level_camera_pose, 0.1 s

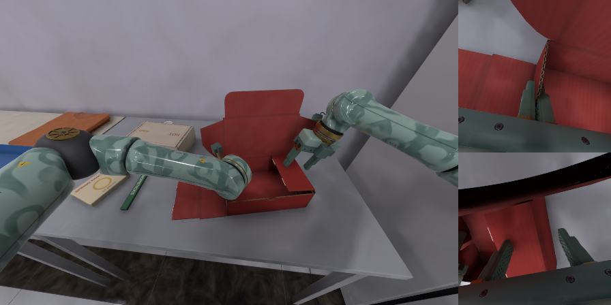R 224 353 360, -30 95 6, 95 29 11, 71. L -16 410 339, -8 79 61, 99 0 14, 2. Base. Head 0 40. Camera 444, 0 64 77, 100 0 0
R556588340470595506595529511071 L496602335492579561599500514002 B500500500 E500500

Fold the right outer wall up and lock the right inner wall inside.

R553591340476596515597523512065 L496605335493580560599500512000
